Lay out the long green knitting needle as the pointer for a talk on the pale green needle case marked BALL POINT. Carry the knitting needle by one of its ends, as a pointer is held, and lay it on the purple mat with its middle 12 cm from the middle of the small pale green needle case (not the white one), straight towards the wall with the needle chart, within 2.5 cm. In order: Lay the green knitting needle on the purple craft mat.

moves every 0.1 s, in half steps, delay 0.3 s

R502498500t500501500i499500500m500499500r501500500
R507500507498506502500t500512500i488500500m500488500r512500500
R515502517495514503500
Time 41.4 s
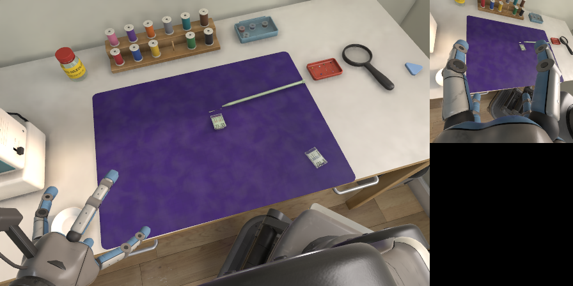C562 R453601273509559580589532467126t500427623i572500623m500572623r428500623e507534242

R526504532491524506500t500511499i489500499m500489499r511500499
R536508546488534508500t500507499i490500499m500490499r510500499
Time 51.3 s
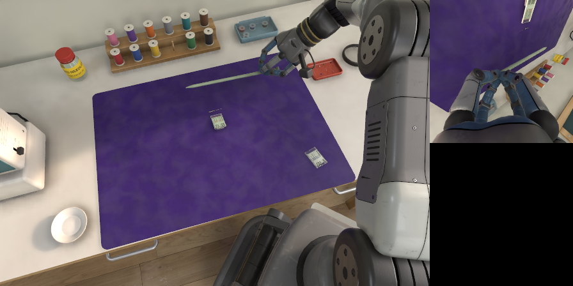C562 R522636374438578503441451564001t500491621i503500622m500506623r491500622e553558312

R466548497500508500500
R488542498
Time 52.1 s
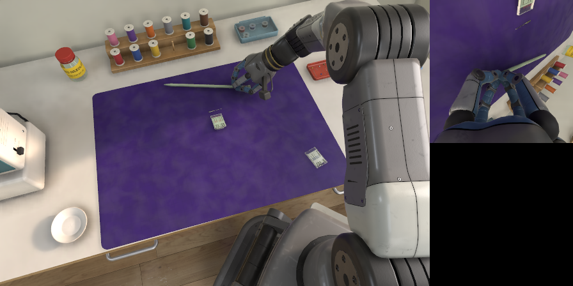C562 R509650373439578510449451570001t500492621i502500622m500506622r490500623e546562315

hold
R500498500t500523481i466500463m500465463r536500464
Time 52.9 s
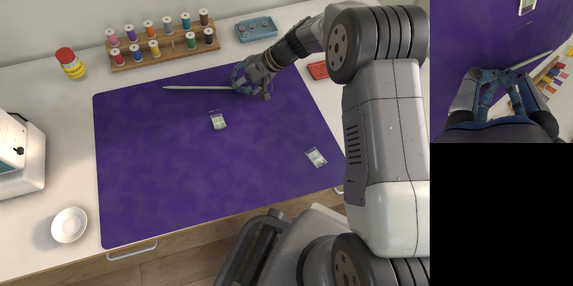C562 R509650373439578510449451570017t500483621i511500620m500513620r486500620e546562315

R503470496t500496501
R506450491t500501500
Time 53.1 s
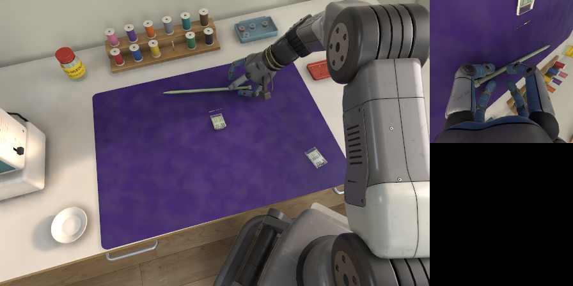C562 R509649373439578510449451570041t500472622i526500623m500526623r472500623e546561314

R511432484
R520424473
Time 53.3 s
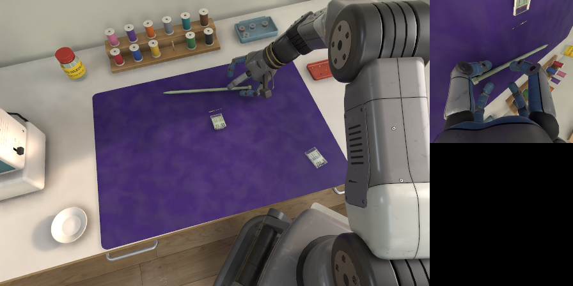C562 R509646373439578510449451570046t500469623i529500623m500529623r470500623e546559313

R525422464
R531432457
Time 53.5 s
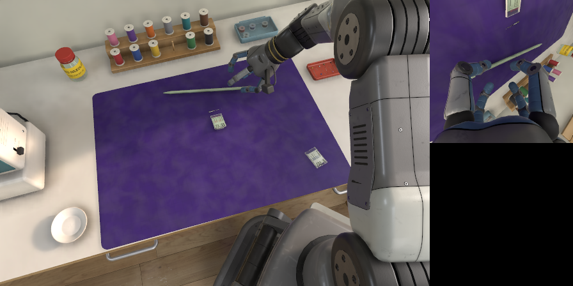C562 R510639372439578510449451570046t500470623i529500623m500529623r470500623e547554310

R531442455
R525460466
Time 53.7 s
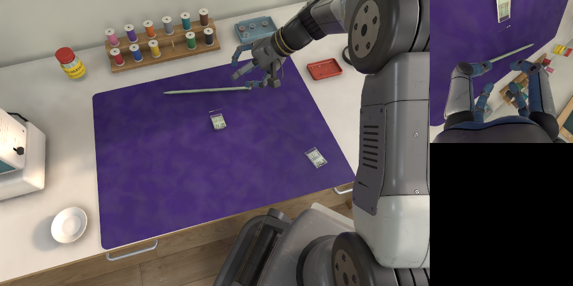C562 R513631368439578510449450570045t500470623i529500623m500529623r470500623e548547306

R517476477
R509488487
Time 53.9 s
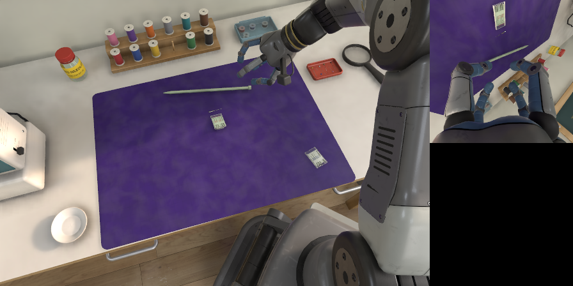C562 R517624363439578510449450570045t500470623i529500623m500529623r470500623e550541300

hold
hold
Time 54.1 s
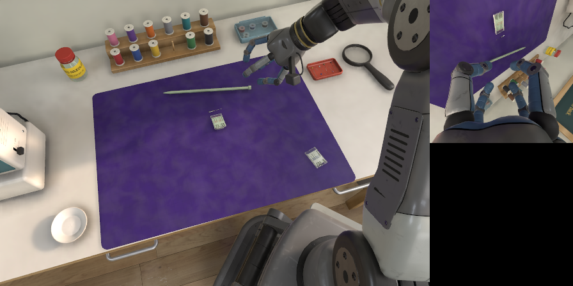C562 R519621361438578510449450570045t500470623i529500623m500529623r470500623e550539298

hold
hold
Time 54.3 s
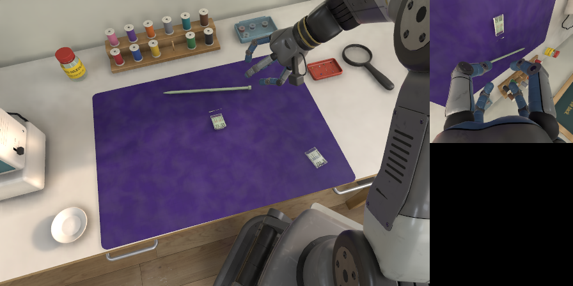C562 R519621360438578510449450570045t500470623i529500623m500529623r470500623e551538297

hold
hold
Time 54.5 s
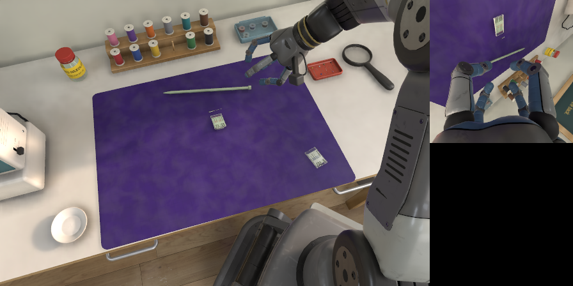C562 R519621360438578510449451570045t500470623i529500623m500529623r470500623e551538297

hold
hold
